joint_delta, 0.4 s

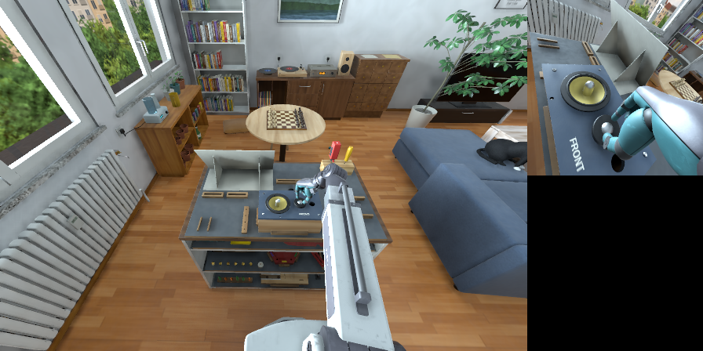R joints 9 88 55 30 -72 -49, 626 11 175, -15 7 -99, 78 62 -7, 11, tips 16 26 121, 16 68 122, 6 36 86, -9 31 78, -18 32 70. Torso joints 694. Base. Camera 36 173 879, 73 2 -69, 2 -100 0

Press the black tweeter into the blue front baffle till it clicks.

R501498500500501498506t500497501i500504500m500501501r500500499l500501501 B500500500
